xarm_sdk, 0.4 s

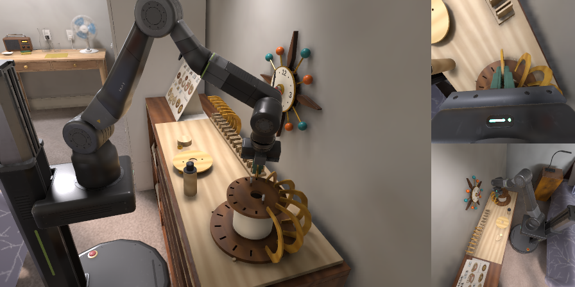R 557 -227 159, 13 27 -96, 90 -44 0, 5. Base. Camera 196 -855 655, 28 82 -49, 95 -31 4
arm.set_servo_cartesian([557.0, -227.0, 158.9, -179.8, -17.1, 64.0])
arm.set_gripper_position(35)
base.move(0.0, 0.0, 0.0)

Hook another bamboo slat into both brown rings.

arm.set_servo_cartesian([557.1, -226.8, 149.8, -179.7, -17.2, 64.0])
arm.set_gripper_position(3)
base.move(-0.1, 0.1, 0.0)
